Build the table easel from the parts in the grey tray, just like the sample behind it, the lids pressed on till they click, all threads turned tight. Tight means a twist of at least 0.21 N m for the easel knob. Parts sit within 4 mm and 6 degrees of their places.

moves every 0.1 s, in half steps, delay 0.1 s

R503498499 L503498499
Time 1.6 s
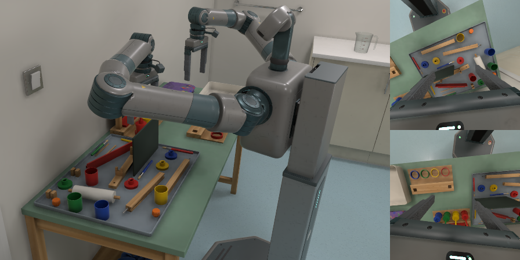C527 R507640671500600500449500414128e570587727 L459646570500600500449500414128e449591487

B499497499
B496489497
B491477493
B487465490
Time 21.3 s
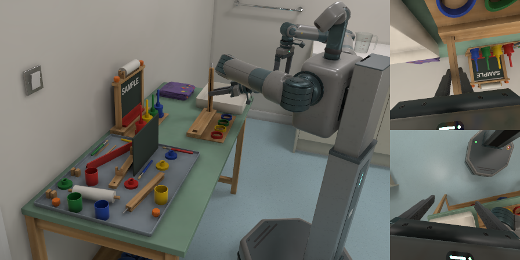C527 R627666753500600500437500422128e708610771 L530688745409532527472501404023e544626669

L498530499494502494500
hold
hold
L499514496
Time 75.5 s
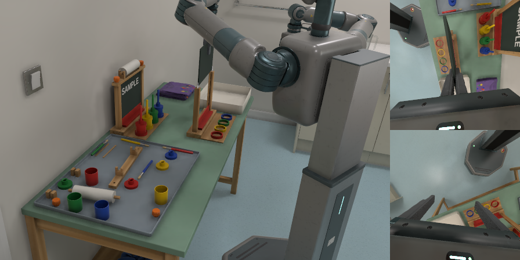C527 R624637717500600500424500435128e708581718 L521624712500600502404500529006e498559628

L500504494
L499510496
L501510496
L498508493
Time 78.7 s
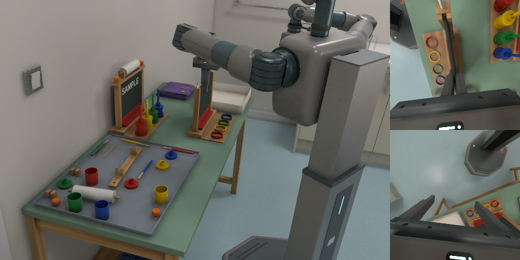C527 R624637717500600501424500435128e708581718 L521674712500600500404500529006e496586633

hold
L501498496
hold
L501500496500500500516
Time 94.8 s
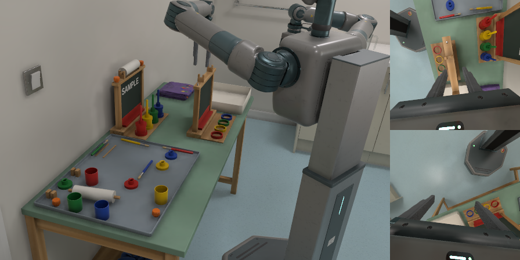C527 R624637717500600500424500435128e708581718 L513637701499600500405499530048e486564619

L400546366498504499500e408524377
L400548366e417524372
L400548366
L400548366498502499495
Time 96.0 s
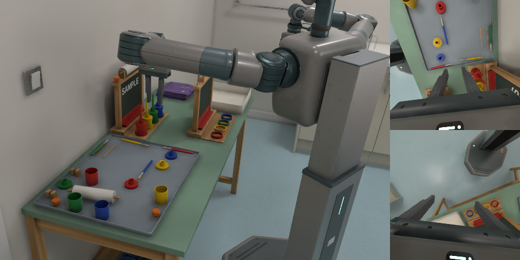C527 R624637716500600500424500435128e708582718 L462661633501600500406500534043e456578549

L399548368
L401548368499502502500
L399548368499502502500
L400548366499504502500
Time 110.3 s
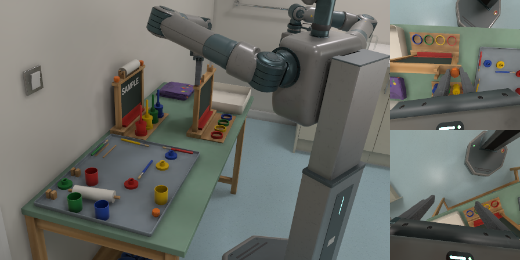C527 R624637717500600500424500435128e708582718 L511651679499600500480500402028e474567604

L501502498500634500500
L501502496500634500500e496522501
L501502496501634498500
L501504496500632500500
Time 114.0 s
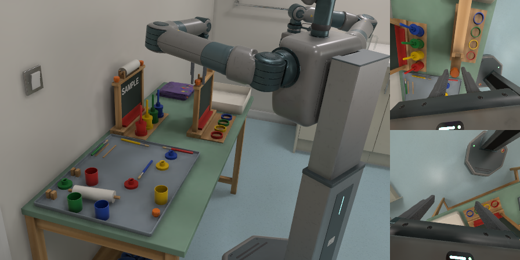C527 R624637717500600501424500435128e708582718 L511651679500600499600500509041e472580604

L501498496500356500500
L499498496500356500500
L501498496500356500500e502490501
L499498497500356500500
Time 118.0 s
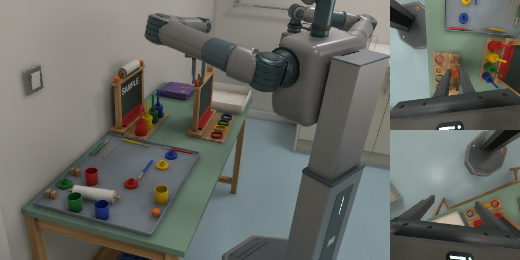C527 R624637717500600500424500435128e708582718 L511651679500600501402500519028e472573603

L501500496498646499500
L501500496498646499500e502516507
L501500496498644499500
L499500496498644499500
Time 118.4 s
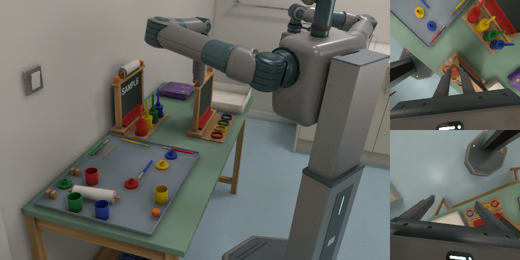C527 R624637717500600501424500435128e708582718 L511651679501600501450500586028e472576603

L499500496498644499500e502518507
L499500496498646499500
L499500496500646500500e504510508
L499500496500646500500
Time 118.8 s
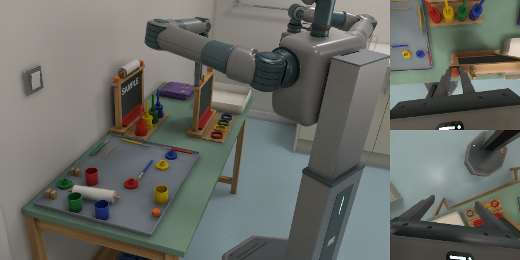C527 R624637717500600500424500435128e708581718 L511651679501600500532500595028e472578604

L499500496500644500500
L499500497500644500500e504510508
L499500497500644500500
L499500497500646500500
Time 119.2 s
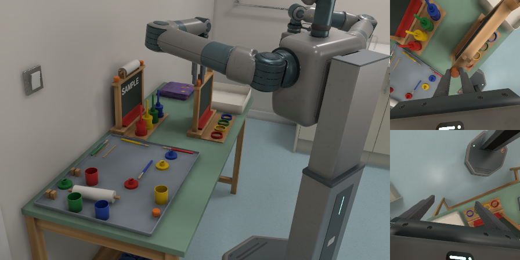C527 R624637717500600501424500435128e708582718 L511651679500600499592500539028e472580604

L499500496500638500500
L499500496500598500500
L499500497500552500500
hold
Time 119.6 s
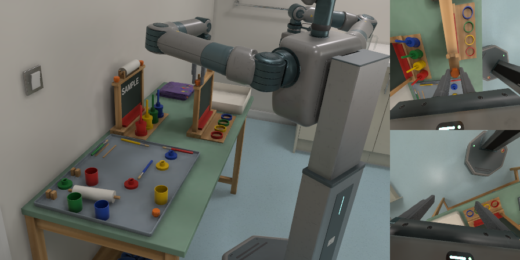C527 R624637717500600500424500435128e708582718 L511651679500600499595500469028e472581604

hold
hold
L501500496500500500513
hold
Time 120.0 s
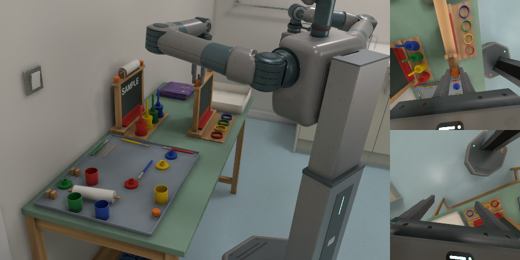C527 R624637717500600501424500435128e708582718 L511651679500600499594500465028e472582604

hold
L499496497
L499496497502492501500
L499496497502452501500e504490506
L499498497500406500500
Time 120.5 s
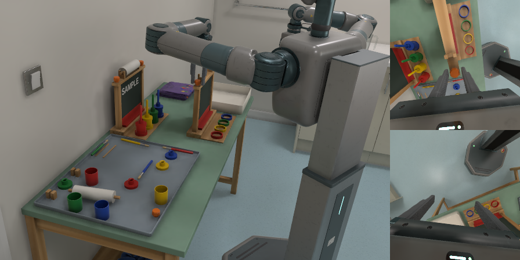C527 R624637717500600500424500435128e708582718 L511652679500600499594500466041e472582604

L501498498500372500500
L501500496500360500500e504494506
L501500496500358500500
L499498496500356500500
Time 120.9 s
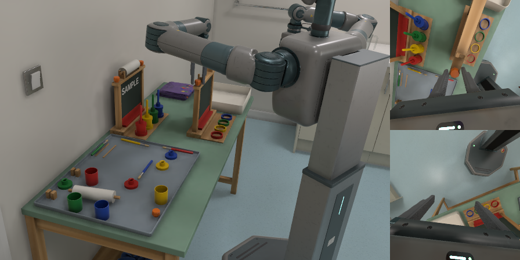C527 R624637717500600501424500435128e708582718 L511652679500600499596500527041e472580605

L499498496500356500500e502488501
L499498497500356500500
L501498498500356500500
L501498498500356500500e502490501
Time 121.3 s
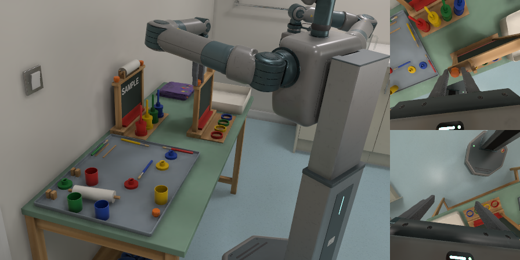C527 R624637717500600500424500435128e708582718 L511652679501600499544501590041e472578604

L501498498500356500500
L499498497500356500500
L499498496500356500500e502488501
L499498496500356500500
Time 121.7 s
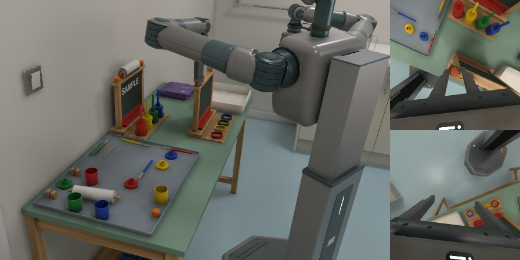C527 R624637717500600500424500435128e708582718 L511652679501600500462501593041e472576604

L499496496500356500500
L501498498500356500500e505486504
L499498497500356500500
L501498498500356500500e507480505
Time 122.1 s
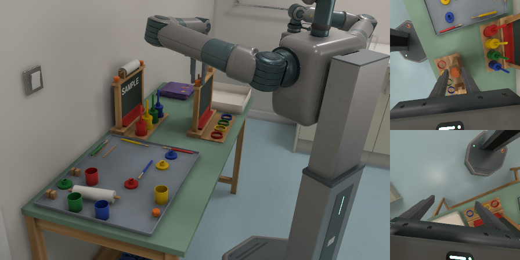C527 R624637717500600501424500435128e708581718 L511651679501600501406500533041e472574603

L499498497500356500500
L501498496500356500500
L499498496500356500500e507484505
L499498496500356500500
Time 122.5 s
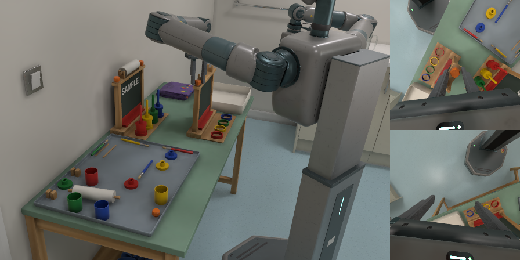C527 R624637717500600500424500435128e708581718 L511651679500600501413500451041e473571604

L499498497500356500500e509478505
L501498498500354500500
L499500496500354500500
L499498496502364501500e509482505
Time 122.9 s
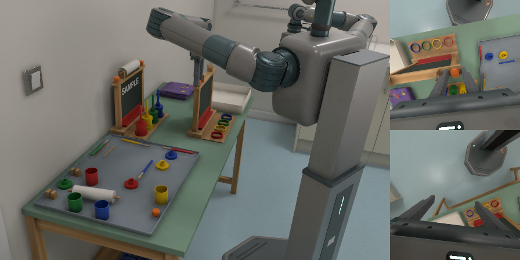C527 R624637717500600501424500435128e708581718 L511652679499600500479500402041e474567605

L499498496502404501500
L501498498502448501460
hold
hold
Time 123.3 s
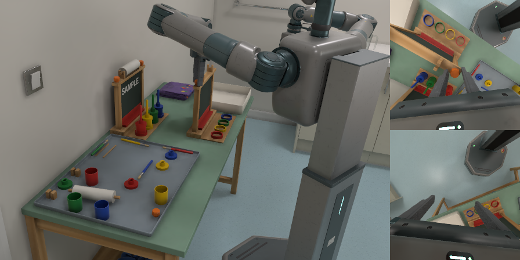C527 R624637717500600500424500435128e708581718 L511651679498600500541500409036e475565605

L499498497
L499498496501510498500
L499498496501548498500
L499498496500592500500e496516501
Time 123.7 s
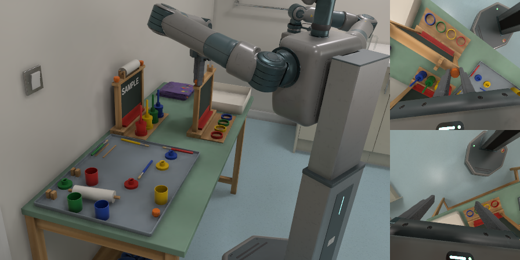C527 R624637717500600501424500435128e708581718 L511652679499600500541500409028e475565605

L501498498500626500500
L501498498500640500500
L501498498500644500500e494526500
L501498498500644500500
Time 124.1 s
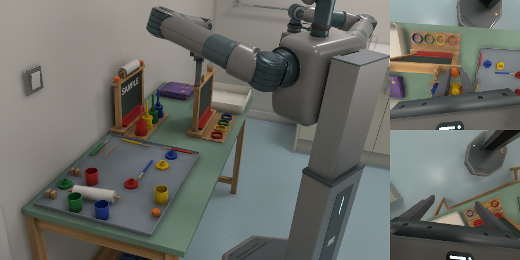C527 R624637717500600501424500435128e708581718 L511652679499600500481500402028e474568604

L501498496500644500500e494520498
L501498496500644500500
L501498496500644500500e497516501
L501498498500644500500
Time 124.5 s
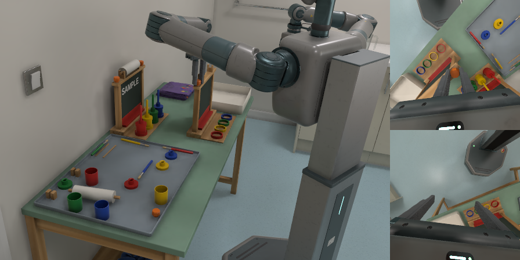C527 R624637717500600500424500435128e708581718 L511652679499600501414500449028e473571604

L499498497500644500500
L501498496500644500500e499520504
L499498496500644500500
L501498496500644500500e501514504
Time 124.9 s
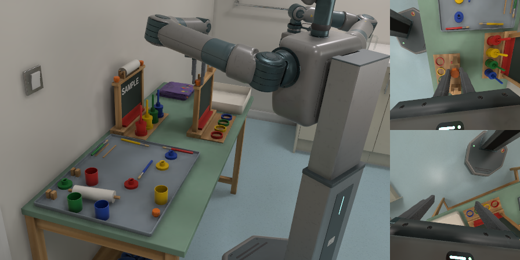C527 R624637717500600500424500435128e708582718 L511652679500600501405500531028e472574603

L499498496500644500500
L501498496500644500500
L499498496500644500500e502516507
L499498496500644500500
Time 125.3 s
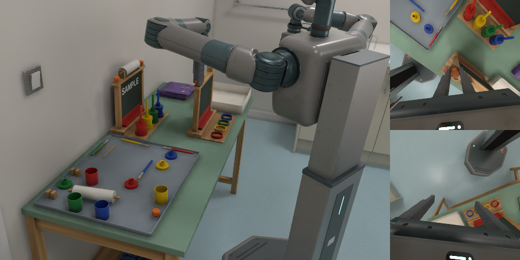C527 R624637717500600500424500435128e708582718 L511652679501600500460500591028e472577603

L499500496500644500500e504508508
L499500496500644500500
L499498497500644500500
L499500497500644500500
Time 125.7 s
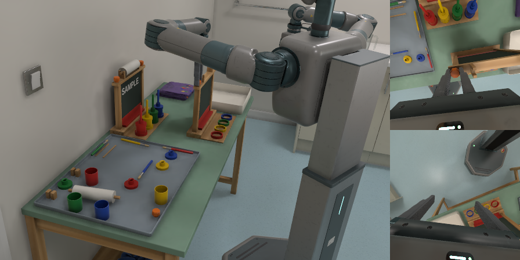C527 R624637717500600501424500435128e708582718 L511652679501600499541500591028e472578604

L499500497500644500500e504510508
L501500496500644500500
L501500496500646500500
L501500496500638500500e502510505
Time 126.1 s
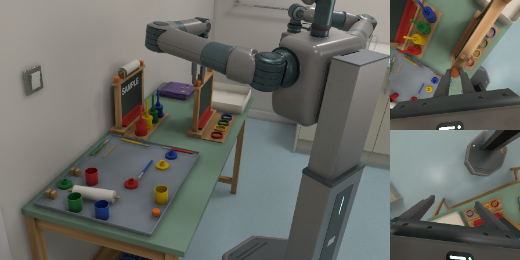C527 R624637717500600501424500435128e708581718 L511652679500600499596500530028e472580604

L499500497500598500500
L499498497500552500500
hold
hold
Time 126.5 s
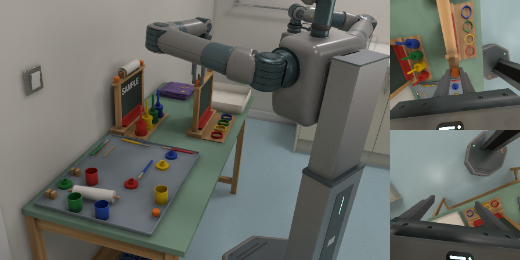C527 R624637717500600500424500435128e708582718 L511652679499600499594500467028e472581605

hold
L499498496500500500513
hold
hold
